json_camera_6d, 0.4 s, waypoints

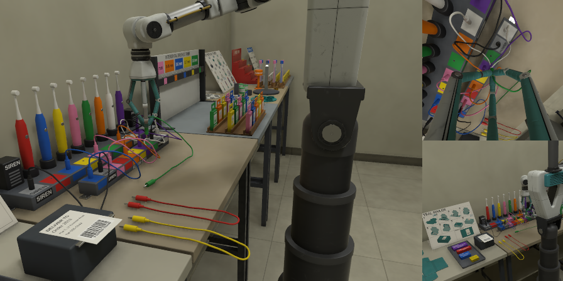R -212 -56 1074, 2 95 31, 95 8 -29, 3, tips 0 -8 198, 6 3 198, -8 4 199. Base. Camera 391, -1 -95 -31
{"arm": {"position": [-0.212, -0.056, 1.074], "rotation": [0.298, -0.303, 0.905, 0.954, 0.078, -0.288], "gripper": 0.003, "thumb": [0.000, -0.008, 0.198], "index": [0.006, 0.003, 0.198], "middle": [-0.008, 0.004, 0.199]}, "base": [0.000, 0.000, 0.000]}

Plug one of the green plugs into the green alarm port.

{"arm": {"position": [-0.213, -0.043, 1.081], "rotation": [0.298, -0.302, 0.906, 0.954, 0.078, -0.288], "gripper": 0.000, "thumb": [0.000, -0.003, 0.197], "index": [-0.001, 0.000, 0.196], "middle": [0.000, 0.000, 0.196]}, "base": [0.000, 0.000, 0.000]}
